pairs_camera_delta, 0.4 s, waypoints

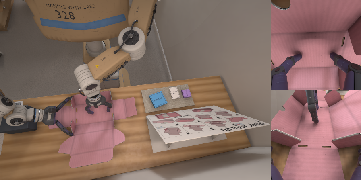R -325 138 726, 74 13 66, 17 91 -37, 126, tips 0 -101 126, 0 102 129. L -192 115 735, -4 57 82, 98 -12 13, 68, tips 0 43 146, 0 -42 147. Base. Camera 754, 7 -38 -92

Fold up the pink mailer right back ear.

R: position x=+22 y=-2 z=+4 rotation rx=+0.2 ry=+3.4 rz=-1.4 thumb thumb_x=+0 thumb_y=-1 thumb_z=+0 index index_x=+0 index_y=+0 index_z=+0 | L: position x=+1 y=+4 z=+14 rotation rx=+0.4 ry=+0.3 rz=-0.2 grip=+8 thumb thumb_x=+0 thumb_y=+0 thumb_z=+1 index index_x=+0 index_y=-8 index_z=+2 | base forward=+0 left=+0 turn_left=+0.0
